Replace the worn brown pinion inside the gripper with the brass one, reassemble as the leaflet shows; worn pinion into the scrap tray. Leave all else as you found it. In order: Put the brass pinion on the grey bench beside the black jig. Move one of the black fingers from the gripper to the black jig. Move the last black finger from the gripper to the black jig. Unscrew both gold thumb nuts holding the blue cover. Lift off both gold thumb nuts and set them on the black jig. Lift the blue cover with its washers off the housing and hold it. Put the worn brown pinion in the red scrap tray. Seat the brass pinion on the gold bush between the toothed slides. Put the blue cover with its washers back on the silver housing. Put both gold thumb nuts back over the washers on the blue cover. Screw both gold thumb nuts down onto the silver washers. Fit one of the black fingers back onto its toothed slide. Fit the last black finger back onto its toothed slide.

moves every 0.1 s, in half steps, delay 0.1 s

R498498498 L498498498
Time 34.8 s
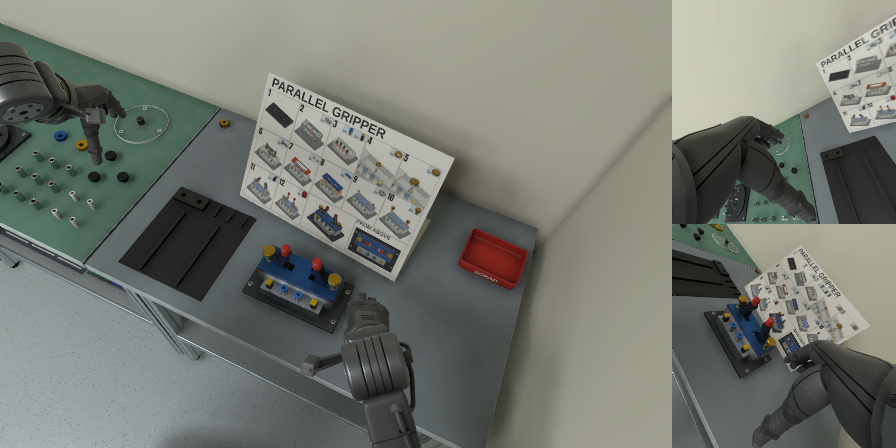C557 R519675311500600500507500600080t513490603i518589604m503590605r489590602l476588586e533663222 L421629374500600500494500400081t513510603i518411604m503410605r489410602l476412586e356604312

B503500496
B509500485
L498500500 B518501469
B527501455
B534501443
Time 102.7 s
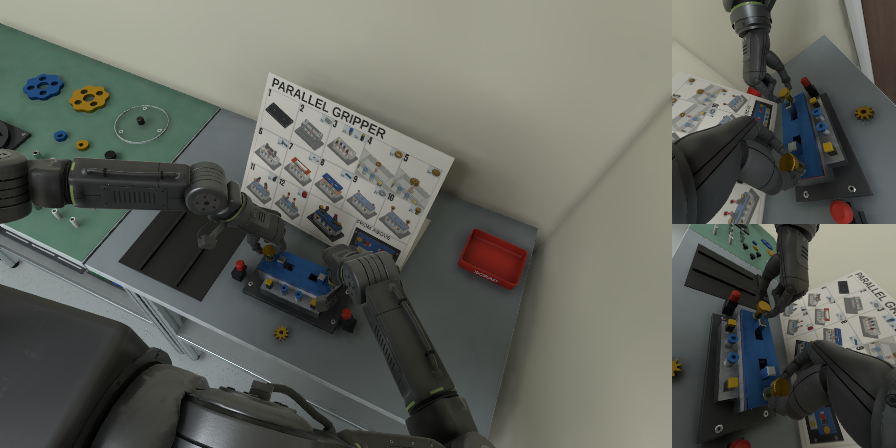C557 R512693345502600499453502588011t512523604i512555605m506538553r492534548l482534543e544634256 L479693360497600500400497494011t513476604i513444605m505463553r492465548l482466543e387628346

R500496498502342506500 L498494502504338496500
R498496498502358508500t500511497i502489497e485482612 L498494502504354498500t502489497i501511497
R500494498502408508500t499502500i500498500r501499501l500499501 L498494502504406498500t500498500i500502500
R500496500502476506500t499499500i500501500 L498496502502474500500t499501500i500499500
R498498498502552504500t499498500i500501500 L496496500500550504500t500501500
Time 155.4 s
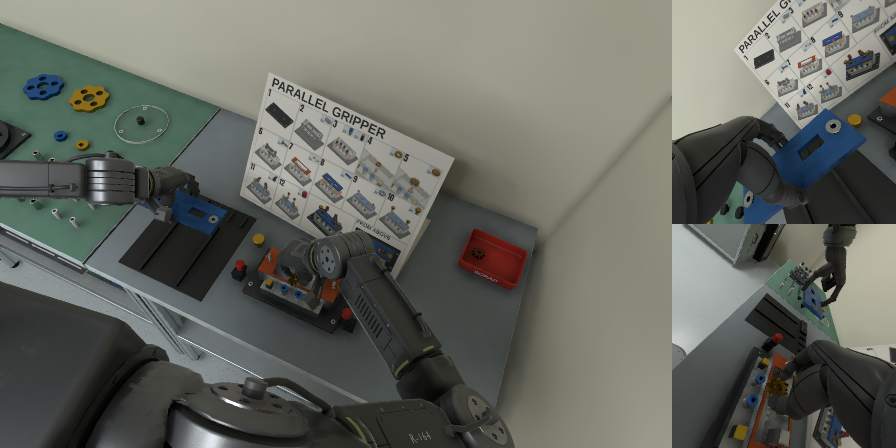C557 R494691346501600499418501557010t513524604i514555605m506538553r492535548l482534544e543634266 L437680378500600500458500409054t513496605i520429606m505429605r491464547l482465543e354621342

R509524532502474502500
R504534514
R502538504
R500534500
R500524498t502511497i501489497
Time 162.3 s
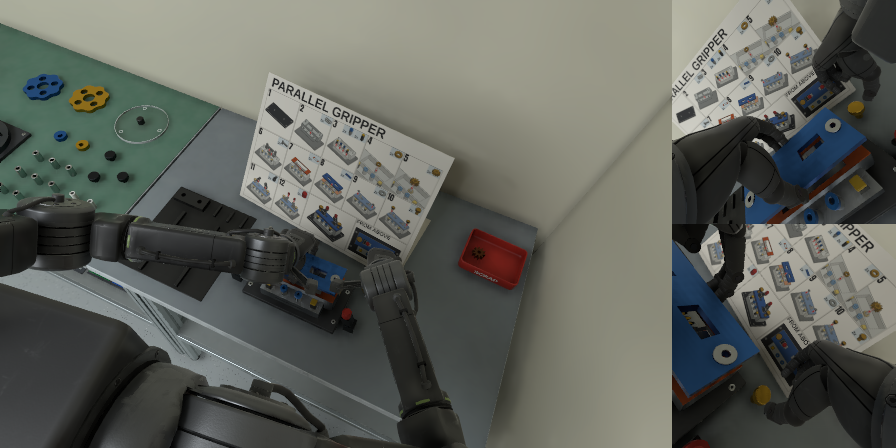C557 R531700349500600500517500598024t513514604i513565605m506537562r492534555l482532550e538640253 L496692353500600500458500409054t513496605i520429605m505429605r491464547l482465543e410637333

hold
hold
L498500500500500502500
L496502502502500504500
L496504502502500506500
L496506500
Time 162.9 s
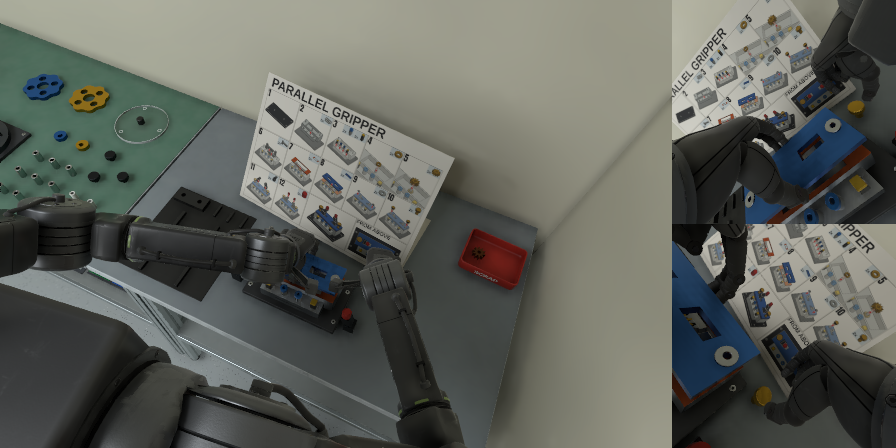C557 R531700349500600500517500599024t513514604i513565605m506537562r492534555l482532550e538640253 L496693353499600501458500409054t513496605i520429605m505429605r491464547l482465543e411636333

L498508500
L498510498
L498510498
L498512498
L498512498i498513499
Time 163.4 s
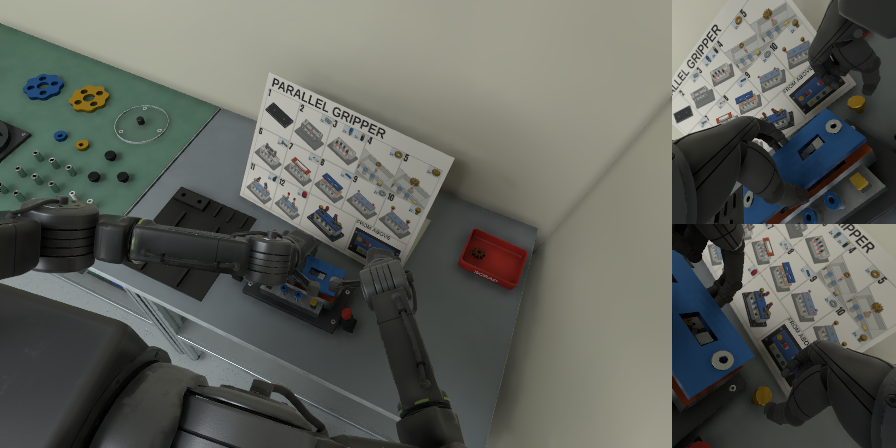C557 R531700349500600500517500599024t513514604i513565605m506537562r492534555l482532550e538640253 L496695353497600501458500409054t513496605i520429605m505429605r491464547l482465543e412637333

L498512498
L496510498
L496510500
L496512500
L498512498
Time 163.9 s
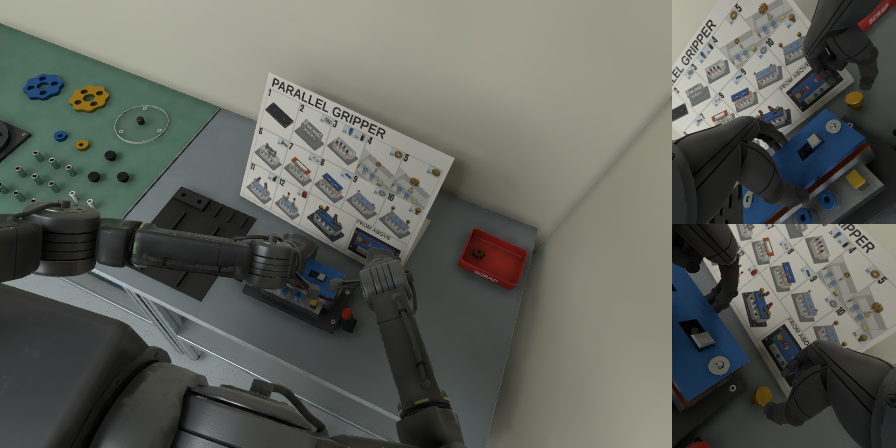C557 R531700349500600500517500599024t513514604i513565605m506537562r492534555l482532550e538640253 L496698353497600501458500409054t513496605i519429605m505429605r491464547l482465543e412637332

L498512498
L498510498
L496508498
L498504498
hold
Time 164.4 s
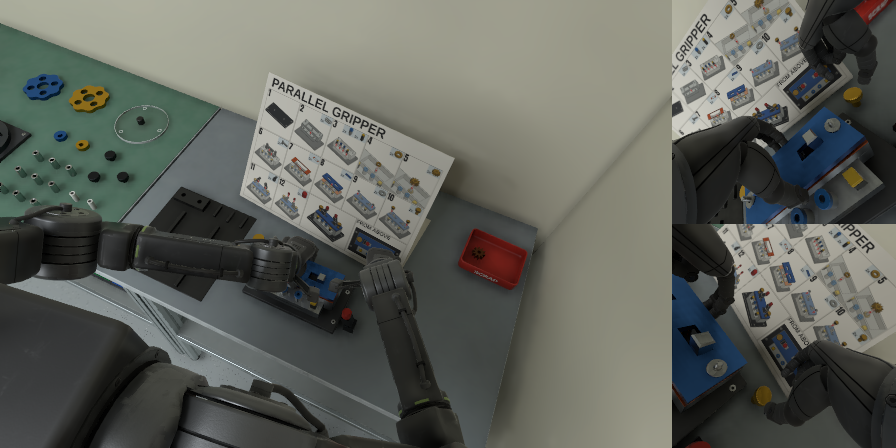C557 R531700349500600500517500599024t513514604i513565605m506537562r492534555l482532550e538640253 L496700353497600501458500409054t513496605i519429605m505429605r491464547l482465543e413638331

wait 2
R498498498 Lt500479498i500510499m500510498
Lt500493500i500503500m500504499
Lt500501500i500499500m500499500
L496496498t500501500i500499500m500499500
L496488498t500501500i500498500m500498500
L496478500t500502500i500498500m500498500e500490512
L498460500t500504500i500494500m500494500r500501501l500501501e498486518
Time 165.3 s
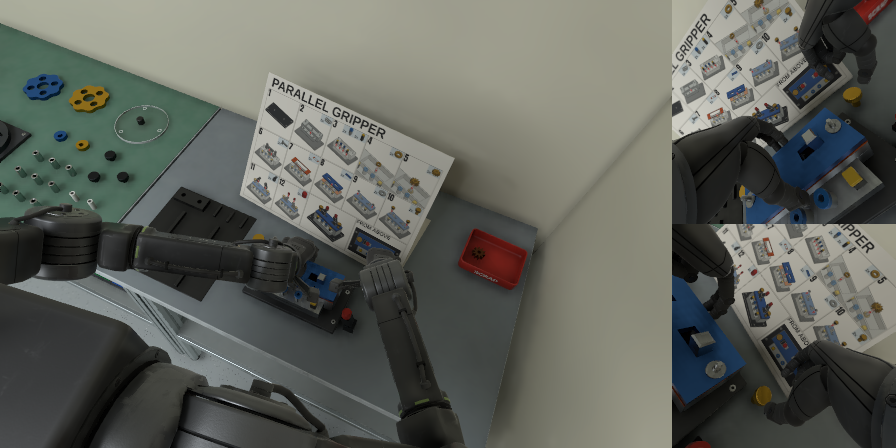C557 R531700349500600500517500599024t513514604i513565605m506537562r492534555l482532550e538640253 L496700353497600501458500409059t513499605i520426605m505427605r491464547l482465543e413638331

L496448500t500503500r500500503l500500502e495484522
L498446500t500501500r500501504l500501503
L498456498t500499500l501502503
L498472498r500502504l501501504
Lr500501504l500500503
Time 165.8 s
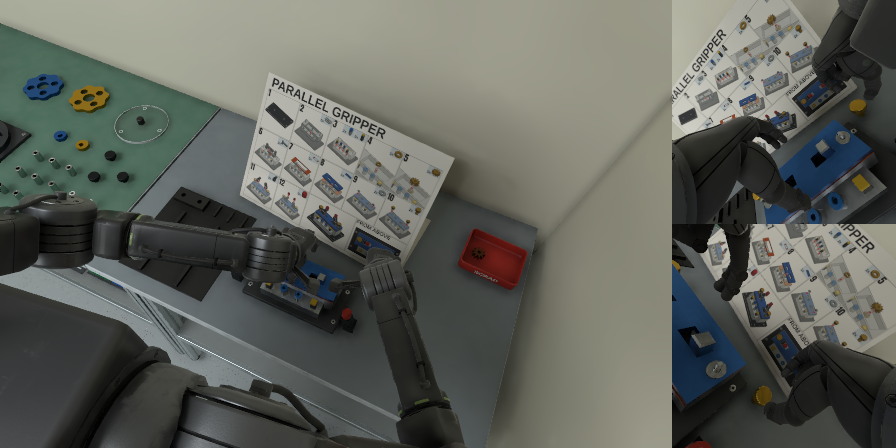C557 R531700349500600500517500599024t513514604i513565605m506537562r492534555l482532550e538640253 L496691353497600501458500409067t512501605i520421605m505421605r491465551l482467546e412636334

Lr500501503
Lr500500502l500500501
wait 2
Lm500501500
Lt500502500i498497500m500511498
Lt500506500i496493500m499528487
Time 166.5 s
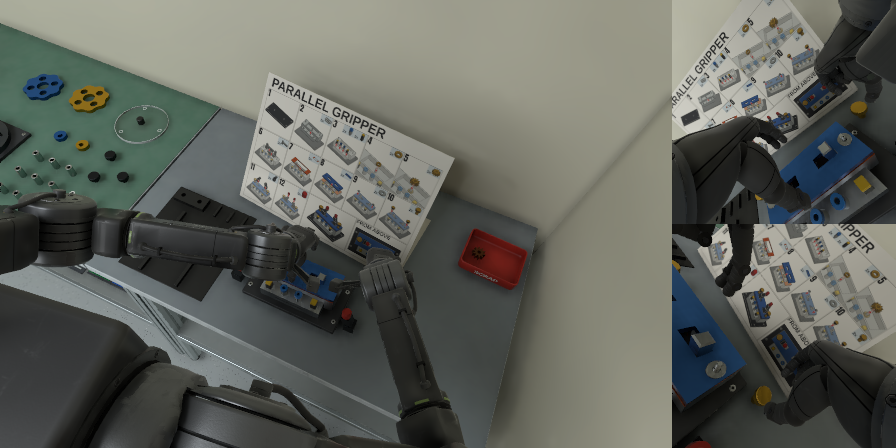C557 R531700349500600500517500599024t513514604i513565605m506537562r492534555l482532550e538640253 L496690353497600501458500409066t512501605i519420605m505424605r491466555l482467549e411635334

Lt500508499i494492499m500538469l500500501
Lt500507498i495494498m500528464
Lt500504499m501513475
hold
Lm500501494
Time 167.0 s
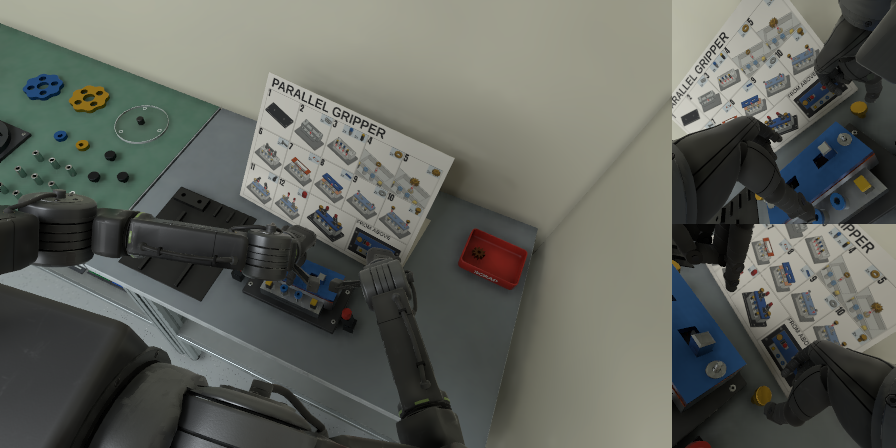C557 R531700349500600500517500599024t513514604i513565605m506537562r492534555l482532550e538640253 L496690353497600501458500409059t512510603i513414605m505463567r491466555l482467550e411635334

Li500497499
L496498500t500498501i500503501
L490498506500502500500t500492501i500509500
L480498516500506500500t500489501i500512500
L461498533500512498500t500489501i500510500
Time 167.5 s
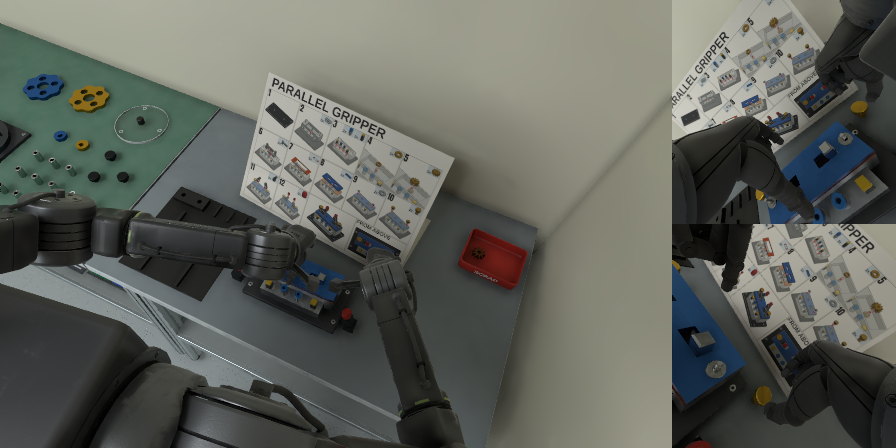C557 R531700349500600500517500599024t513514604i513565605m506537562r492534555l482532550e538640253 L496690353497600501457500410052t512507604i513421606m505463563r491466555l482467550e411635335

L445498551500516498500t500492500i500510500
L426498568498522498500t500493499i500505500
L414498580498526498500t500492499i500504499e403474546
L406500586498528496500t500491500i500504500e397466546
L406504586498528496500t500499500i500505500
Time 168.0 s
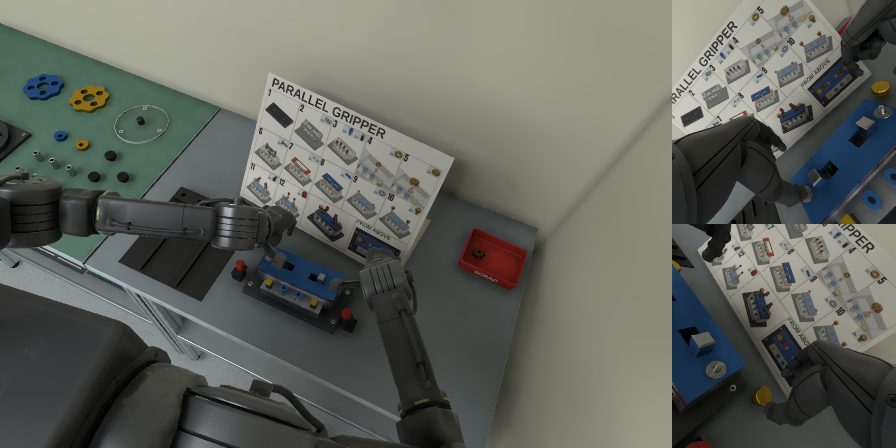C557 R531700349500600500517500599024t513514604i513565605m506537562r492534555l482532550e538640253 L484690365498600501446500416031t513491605i513432605m505463563r491466555l482467550e399633341

L422526570498522496500t501492499i501514498m500500498r500500498l501500498
L443546549498516498500t500497500i500501500m501500500r501500500l501500500
L467554527t500493499i500505499r501500500
L484546512t499500500i499494501m500500501r500500501
L494528502t500501500
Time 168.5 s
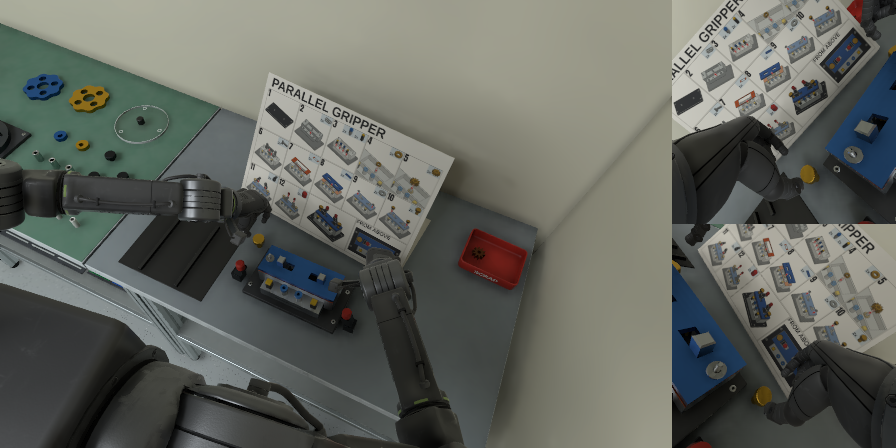C557 R531700349500600500517500599024t513514604i513565605m506537562r492534555l482532550e538640253 L471697377500600499435499424020t513484604i513440605m506463562r492466555l482467550e385630345

hold
hold
hold
hold
R496510498t499501500i500499500 L498512498t500499500i500501500
R494524498t500506500i501494500m500500499l500501499 L500526498
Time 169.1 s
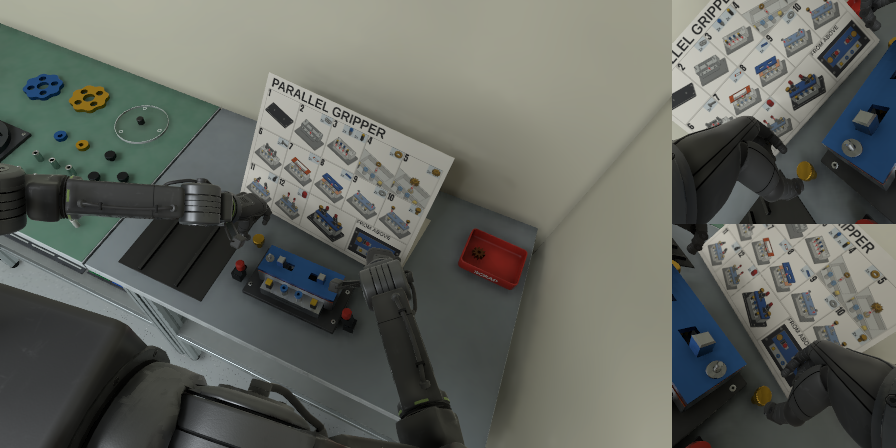C557 R531700349500600500517500599024t513514604i513565605m506537562r492534555l482532550e538640253 L471700377500600500435499424024t513486604i512436605m505463562r492466555l482467550e386631344

R494538498t500501500i500499500m499500500l500501500 L500540498
R496546500t500507500i500494500m500499499 L498546498
R498542500t500498500i500502500m500500501l500500501 L498542498
R498532500t500500501i500499500 L498534500t500498500i500503500
R498520498t500503500i500496500m500500501 L498522498t500495500i500505500
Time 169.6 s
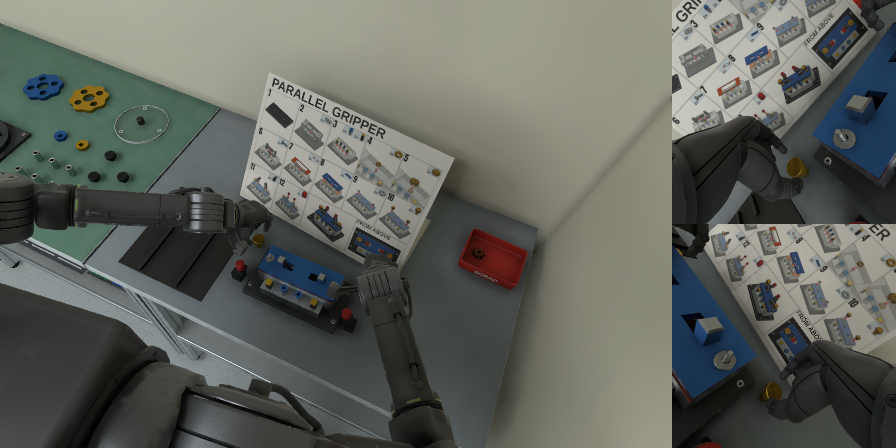C557 R530707349500600500517500599016t513519604i513560605m505537562r492534555l482533550e535642254 L471707377500600499435499424022t513485604i513436605m505463562r492466555l482467550e388634341

R498510498i500496500 Li500505500
Rt500505500i500496500 Lt500496500i500505500
Rt500504500i500496500 Lt500496500i500506500
Rt500499500 Lt500496500i500506500
Rt500504499i500497499m500500499 Lt500496500i500501500
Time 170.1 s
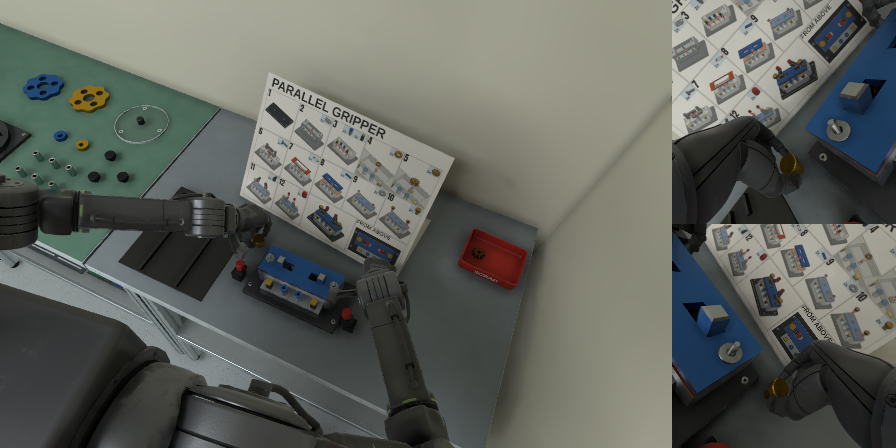C557 R530709349500600500517500599013t513521605i513557605m505537563r492534555l482533550e534643254 L471710377500600500435499424014t513479604i513443606m505463562r492466555l482467550e390635340

Rt501510498i501493498m500500497r500500498l500500498 Lt500496499i501506498
Rt501514496i502489497l501500498 Lt501491497i502512496m500500498r500500498l500500498
Rm500500497r500500497 L498498500t501486496i502516495m500500497
R498490498500494500500t501514496i502487496m500500497l501500498 L498490500502498500500t501485496r500500497l500500498
R498478498500482500500r500500498 L498476500m500500497l500500498e494490510
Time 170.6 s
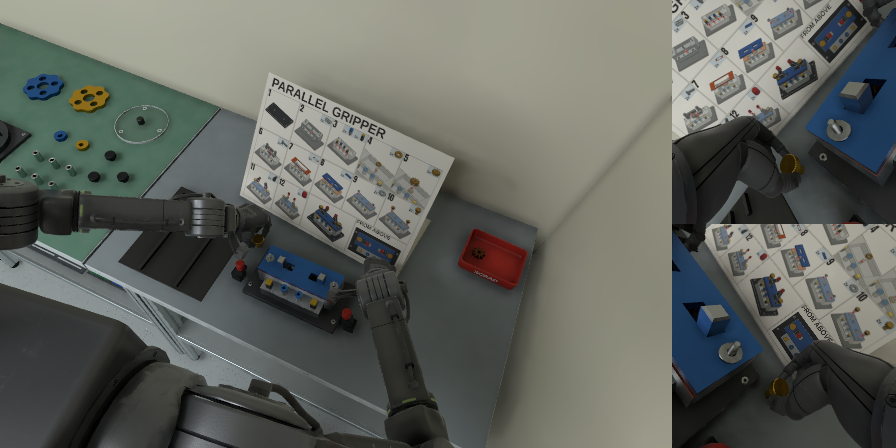C557 R530709349500600500517500599010t513523604i514556605m506537560r492534553l483533548e534643254 L471710377500600500435499424012t513478604i513445605m505463561r492466554l482467549e390635340

R498456500500464500500i501486496m500500497r500500498l500500498 L498452498502494498500r500500498e486484516
R498436500500444500500r500500498l500500498 L498428498500490500500m500500497r500500498l500500498
R498418498500428500500t501514496m500500497r500500498 L500404492500486500500
R496408496500418500500r500500498l500500498 L504392484500482500500m500500497r500500498l501499498
R490414494500414500500 L517406456500478500500
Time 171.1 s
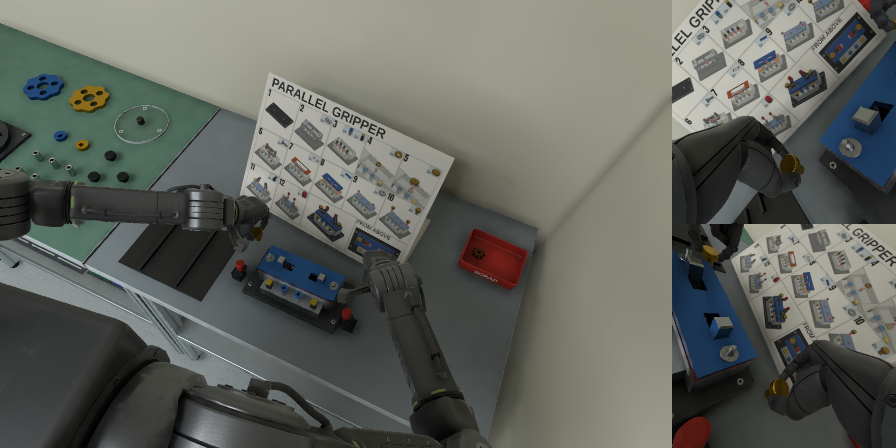C557 R530701349501600500492500600010t513523604i513556605m506537555r492534550l482533545e544635255 L471700377500600500439500421011t513478604i513445605m505463557r492466551l482467546e387632343

R480426492500412502500m500501498r499501498l500501498 L530434431500472500500m500500498r500500498l500500498e526506495
R468446491500410502500 L538462415500472500500
R460462491500408502500 L538482417500474500500m500499498r500499498l500500498
R454478489500408502500 L528498437498482500500
R448488489500408502500 L517506458
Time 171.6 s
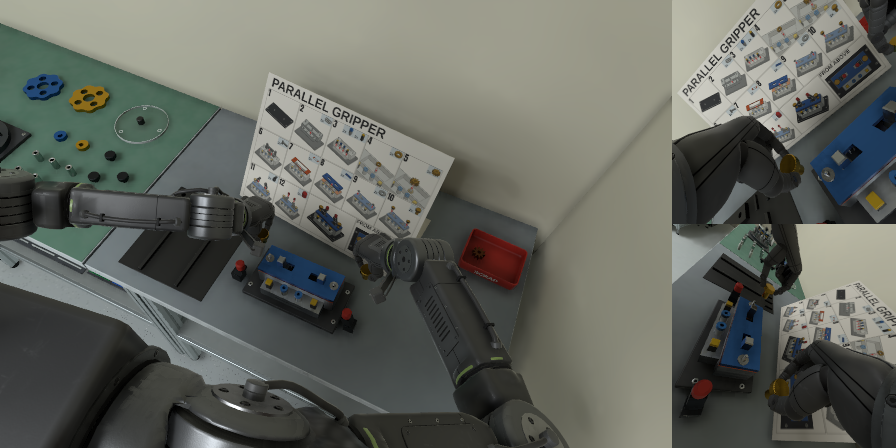C557 R527689348501600500438501578011t513523604i513556605m506538553r491534548l482534543e553623261 L477688365500600501453501412012t513478604i513445605m505463554r492466548l482466544e390633342

R444492489500408502500r500501499l500501500
R440496489500410502500 L500504490500498500500t501485496r499499500l500499500
R442496489500416502500
R448498489500424502500e481506560
R462502491498444500500e487498550
